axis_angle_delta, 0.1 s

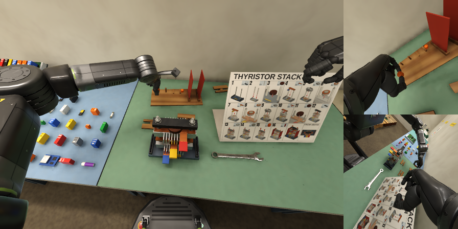R 407 -404 317, 0 0 -100, 0 100 0, 17, tips 17 25 107, 17 69 108, 6 44 75, -10 40 66, -21 39 59. L 609 69 105, 0 0 -100, -100 0 0, 4, tips 18 -33 106, 18 -60 108, 7 -45 63, -10 -43 56, -22 -42 51. Base. Head 0 48. Camera 105 -2 562, 62 0 -79, 0 -100 0

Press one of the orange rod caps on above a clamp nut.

right position: 0.0 0.0 0.0; gripper: 1.7; thumb: 0.1 -0.1 0.0; index: 0.0 0.0 0.0; middle: 0.0 0.0 0.0; ring: 0.0 0.0 -0.1; little: 0.0 0.0 0.0
left position: -4.4 -2.3 2.7; rotation: 0.06 0.05 -1.00 1.0; gripper: 0.0; thumb: 0.1 -0.9 -0.4; index: 0.2 0.9 -0.5; middle: 0.0 0.0 0.0; ring: 0.0 0.0 0.0; little: 0.1 0.1 0.1
base: 0.0 0.0 0.0
head: 0.1 0.0
